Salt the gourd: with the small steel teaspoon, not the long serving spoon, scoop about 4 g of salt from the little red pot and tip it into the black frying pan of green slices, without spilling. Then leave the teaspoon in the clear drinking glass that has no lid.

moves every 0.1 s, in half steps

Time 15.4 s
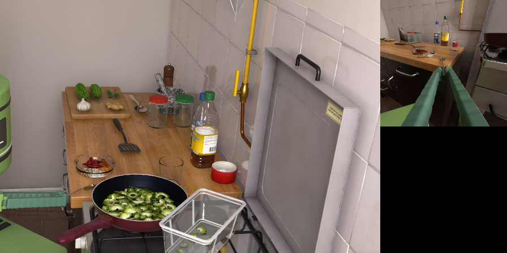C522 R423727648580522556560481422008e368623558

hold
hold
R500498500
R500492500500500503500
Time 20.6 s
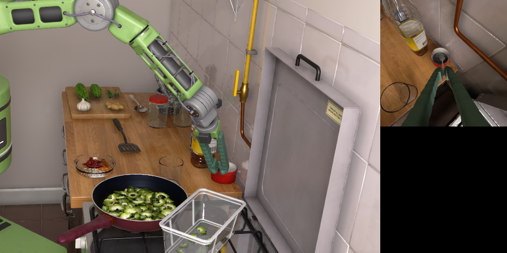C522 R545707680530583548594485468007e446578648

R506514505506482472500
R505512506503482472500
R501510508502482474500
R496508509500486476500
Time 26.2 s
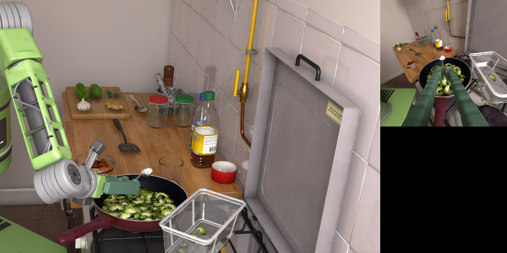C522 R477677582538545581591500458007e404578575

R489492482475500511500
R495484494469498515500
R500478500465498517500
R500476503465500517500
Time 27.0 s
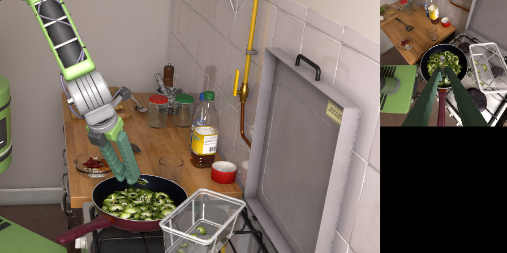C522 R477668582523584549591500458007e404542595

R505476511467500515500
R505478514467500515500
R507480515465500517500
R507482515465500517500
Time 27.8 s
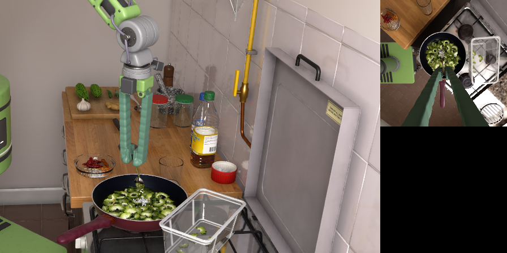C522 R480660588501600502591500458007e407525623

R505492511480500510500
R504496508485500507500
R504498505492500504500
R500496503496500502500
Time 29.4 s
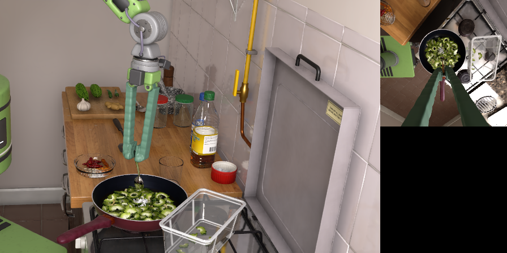C522 R481659590496600492591500458007e409524629

hold
hold
hold
hold
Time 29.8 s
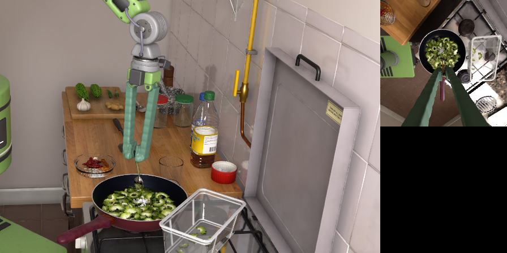C522 R481659590496600492591500458007e409524629

hold
hold
hold
hold
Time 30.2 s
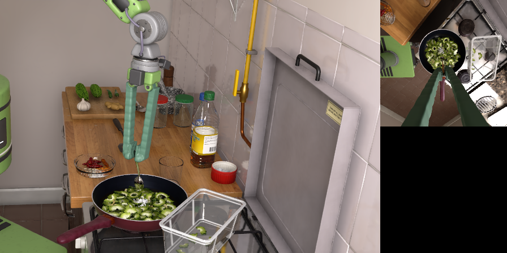C522 R481659590496600492591500458007e409524629

hold
hold
hold
hold
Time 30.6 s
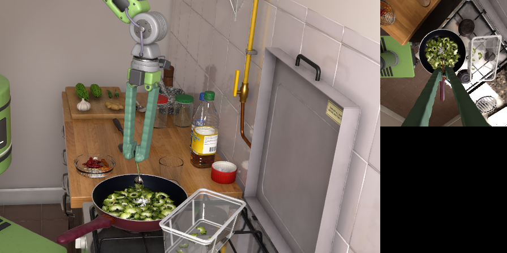C522 R481659590496600492591500458007e409524629

hold
hold
hold
hold
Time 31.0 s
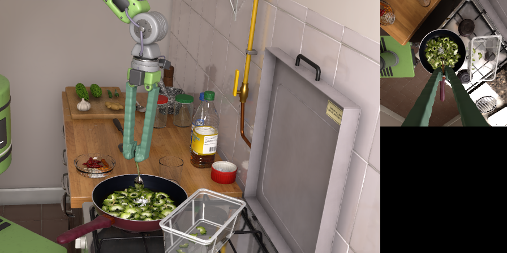C522 R481659590496600492591500458007e409524629

hold
hold
hold
hold
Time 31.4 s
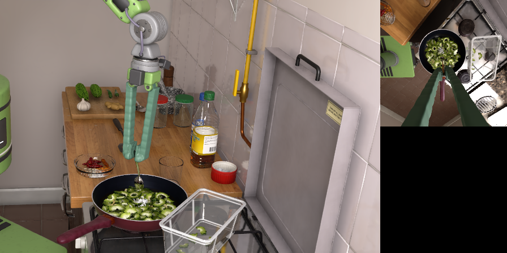C522 R481659590496600492591500458007e409524629

hold
hold
hold
hold
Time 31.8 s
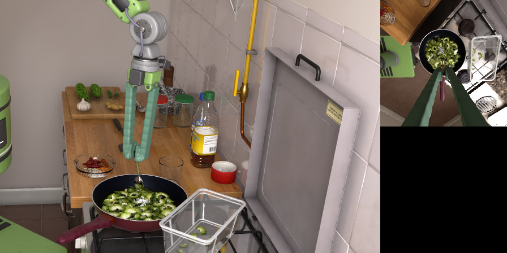C522 R481659590496600492591500458007e409524629

R502498507
R504494518
R508490536
R514490552503500500500
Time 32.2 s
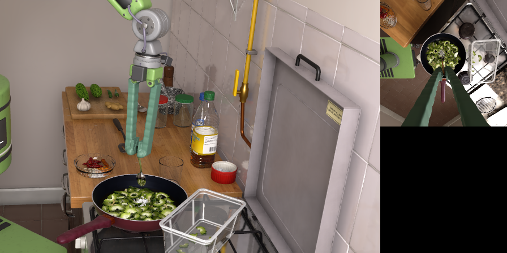C522 R482657595497600492591500458007e409523631

R519490573
R524492587504500498500
R525494598504500498500
R526500600506500499500
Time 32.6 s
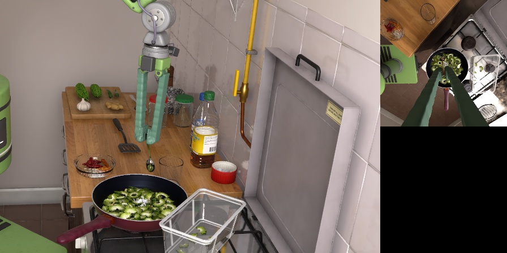C522 R487656614497600494591500458007e410522639

R527504602507500498500
R527508602
R527510602505500496500
R527512602507500498500
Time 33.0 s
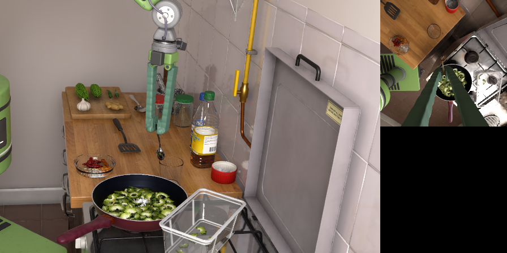C522 R493658637499600497591500458007e413523648

R526516600
R525520598506500499500
R526522596505500496500
R524524589505500496500
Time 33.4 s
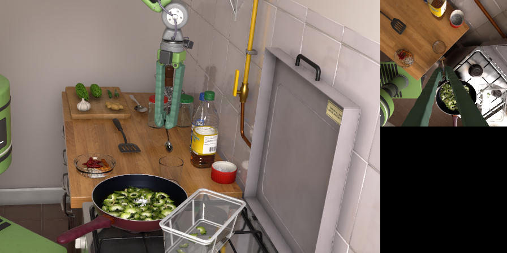C522 R499662658500600499591500458007e418527657

R519524573
R516522556504500498500
R510518537
R507510525504500498500
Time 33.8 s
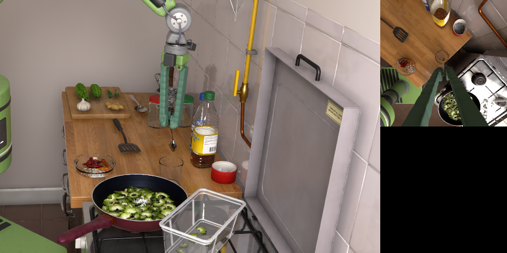C522 R502667669501600501591500458007e421530663

R502506511
hold
hold
hold
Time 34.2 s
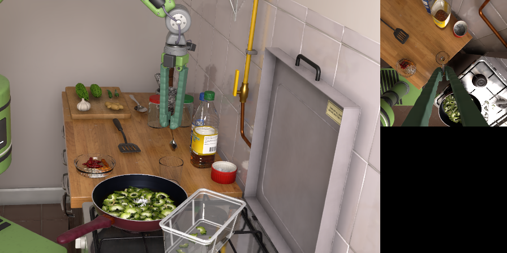C522 R502667670501600502591500458007e421531663

R500510500
R502524501
R502546501
R502562501
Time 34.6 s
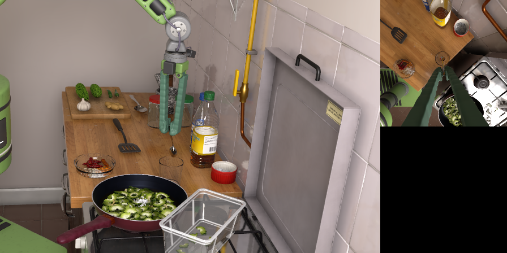C522 R502674670501600502591500458007e424533663

R500572503
R500572503
R500562503
R502550504501500498500
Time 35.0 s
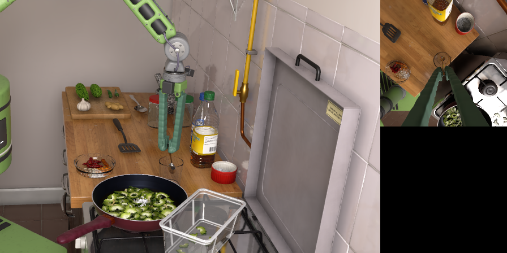C522 R502689671501600502591500458007e430541664

R502538504
R502530504501500498500
R500520503501500498500
R499512502501500498500
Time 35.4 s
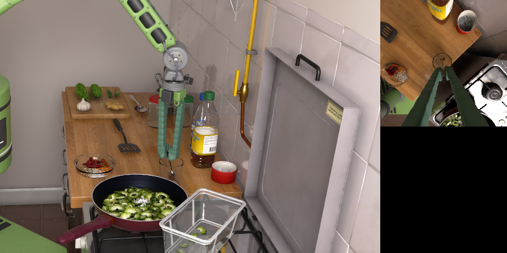C522 R503695672502600503591500458007e432545664

hold
R500502500
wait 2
R500500500500500500514
hold
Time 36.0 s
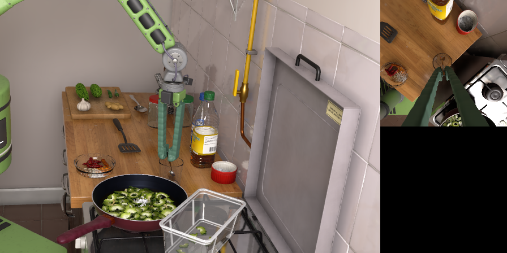C522 R502695672502600503591500458007e432545664

hold
hold
hold
hold
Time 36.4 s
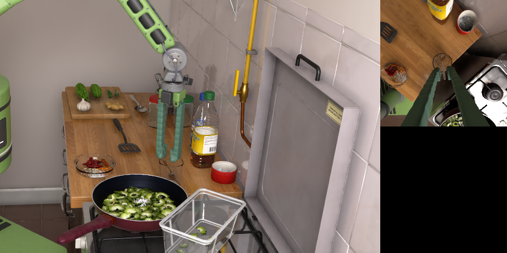C522 R502695672502600503591500458022e432545664

R500498500500500500509
R500492500
R500484500500500500520
R498472499
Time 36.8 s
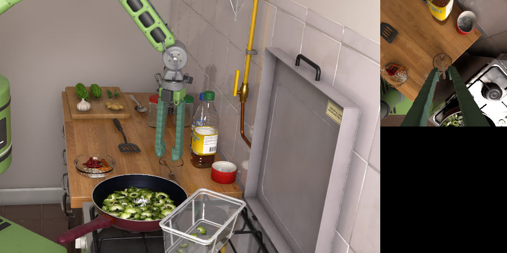C522 R503694672502600503591500458035e432544664

R498458499502500501530
R498438499506500499500
R501422498507500498529
R498412499508500496500
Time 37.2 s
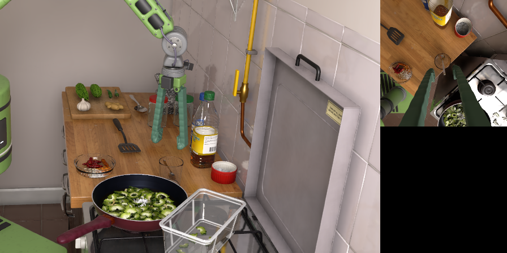C522 R502681671503600506591500458069e426536662

R502410501511500495500
R500418500512500497500
R500432500510500497500
R500452500507500498500
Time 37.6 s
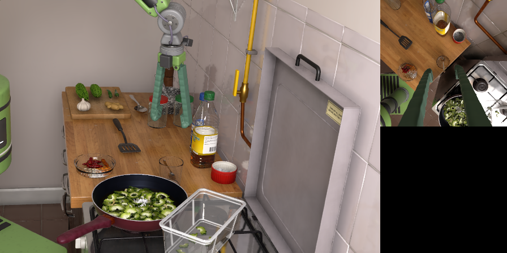C522 R502663671507599514591499458080e417526659

R502470501
R500488500502500501500
R500498500502500501500
R500500500
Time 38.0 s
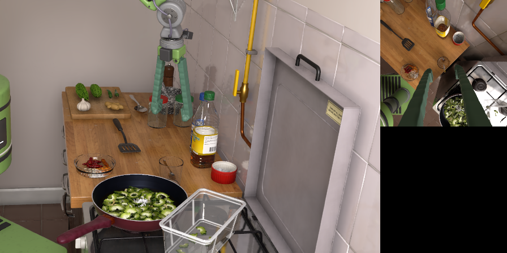C522 R502659671507598516591500458080e416525658

hold
hold
hold
hold
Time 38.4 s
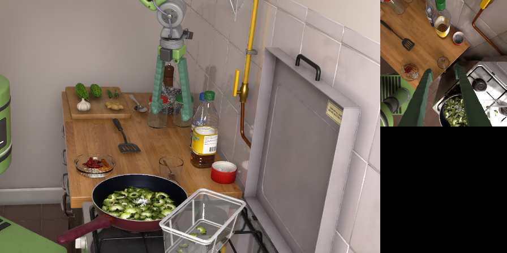C522 R502659671507598516591500458080e416525658

hold
hold
hold
hold
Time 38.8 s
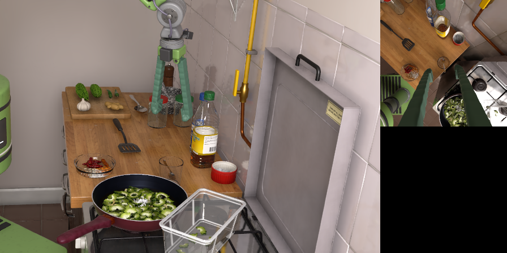C522 R502659671507598516591500458080e416525658

done
